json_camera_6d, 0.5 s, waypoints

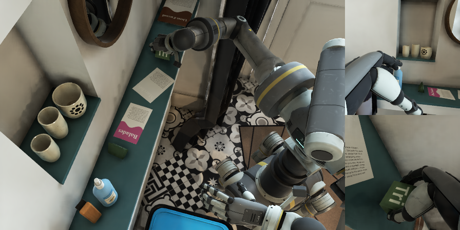R -36 -249 1176, 13 8 99, -96 -25 14, 55, tips 13 7 105, 20 75 106, 5 74 105, -8 33 49, -18 33 45. L 120 170 703, -39 -35 85, 91 2 42, 81, tips 13 10 103, 18 -89 104, 3 -89 105, -11 -90 102, -24 -88 86. Camera 954, 0 -49 -87
{"right": {"position": [-0.036, -0.249, 1.176], "rotation": [-0.256, 0.966, -0.043, -0.958, -0.247, 0.145], "gripper": 0.055, "thumb": [0.013, 0.007, 0.105], "index": [0.020, 0.075, 0.106], "middle": [0.005, 0.074, 0.105], "ring": [-0.008, 0.033, 0.049], "little": [-0.018, 0.033, 0.045]}, "left": {"position": [0.120, 0.170, 0.703], "rotation": [0.164, -0.938, -0.305, 0.907, 0.022, 0.420], "gripper": 0.081, "thumb": [0.013, 0.010, 0.103], "index": [0.018, -0.089, 0.104], "middle": [0.003, -0.089, 0.105], "ring": [-0.011, -0.090, 0.102], "little": [-0.024, -0.088, 0.086]}}

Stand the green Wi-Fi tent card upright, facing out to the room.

{"right": {"position": [-0.035, -0.251, 1.175], "rotation": [-0.175, 0.983, -0.055, -0.981, -0.170, 0.089], "gripper": 0.041, "thumb": [0.013, 0.021, 0.104], "index": [0.020, 0.071, 0.106], "middle": [0.005, 0.065, 0.104], "ring": [-0.008, 0.034, 0.048], "little": [-0.018, 0.034, 0.043]}, "left": {"position": [0.120, 0.170, 0.703], "rotation": [0.164, -0.938, -0.304, 0.907, 0.022, 0.420], "gripper": 0.081, "thumb": [0.013, 0.010, 0.103], "index": [0.018, -0.089, 0.104], "middle": [0.003, -0.089, 0.105], "ring": [-0.011, -0.090, 0.102], "little": [-0.024, -0.088, 0.086]}}
